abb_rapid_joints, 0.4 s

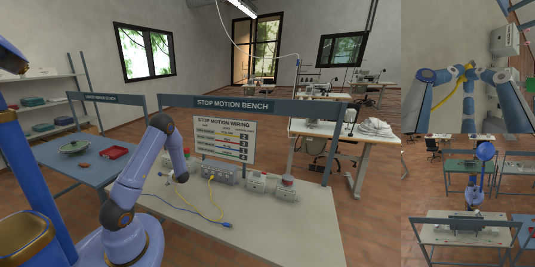R joints 16 37 8 130 -72 -46 72, 520 113 937, 49 66 -57, 86 -28 42, 7, tips 0 -15 145, 3 2 140, -13 9 145. Torso joints 579. Base. Camera -237 -474 1604, 84 40 -37, 42 -91 -5
MoveAbsJ [16.0,37.2,7.8,130.1,-71.8,-46.2,72.3], vmax, fine, tool0;
g_MoveTo 6.8;
Set_thumb [0.0,-14.6,144.8];
Set_index [3.1,1.5,140.1];
Set_middle [-13.4,8.9,145.3];
Set_torso [579.2];
Set_base [0.0,0.0,0.0];

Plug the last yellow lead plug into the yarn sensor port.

MoveAbsJ [5.7,36.7,11.7,135.9,-34.0,-49.8,57.9], vmax, fine, tool0;
g_MoveTo 0.0;
Set_thumb [-1.0,6.5,131.6];
Set_index [-6.1,-3.6,133.9];
Set_middle [9.9,-13.5,124.7];
